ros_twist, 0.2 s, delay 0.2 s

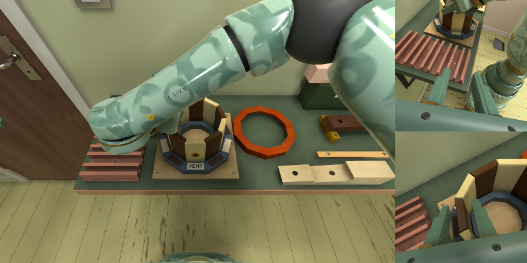R 473 70 115, 71 -23 -66, -30 -95 0, 34. L 353 391 198, 10 -83 -55, -99 -13 0, 34. Base. Head 0 54. Camera 151 0 473, 59 0 -81, 0 -100 0

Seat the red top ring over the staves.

right_twist: {linear: {x: 0.002, y: 0.001, z: 0.086}, angular: {x: 0.00, y: 0.00, z: 0.00}}
right_gripper: {position: 0.034}
left_twist: {linear: {x: 0.000, y: 0.000, z: 0.000}, angular: {x: 0.00, y: 0.00, z: 0.00}}
left_gripper: {position: 0.034}
cmd_vel: {linear: {x: 0.000, y: 0.000}, angular: {z: 0.00}}
head: {pan: 0.00, tilt: 0.00}
